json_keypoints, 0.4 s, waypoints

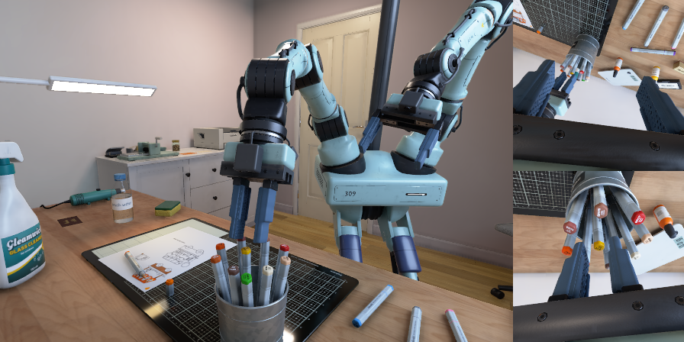R 559 -406 853, 33 -12 -93, 35 94 0, 26. L 377 -147 943, 40 -52 -75, 60 77 -21, 94. Camera 929 -377 1008, -98 -5 -18, -5 100 0
{"right": {"points": [518.9, -390.7, 965.0, 550.9, -426.9, 852.8, 567.1, -384.3, 852.9]}, "left": {"points": [328.5, -85.1, 1033.5, 411.2, -103.2, 931.1, 342.5, -191.1, 954.7]}}

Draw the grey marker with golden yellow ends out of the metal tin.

{"right": {"points": [527.0, -394.0, 942.9, 559.3, -430.3, 830.8, 575.4, -387.7, 830.9]}, "left": {"points": [328.1, -84.9, 1034.3, 410.9, -102.9, 932.0, 342.2, -190.9, 955.4]}}
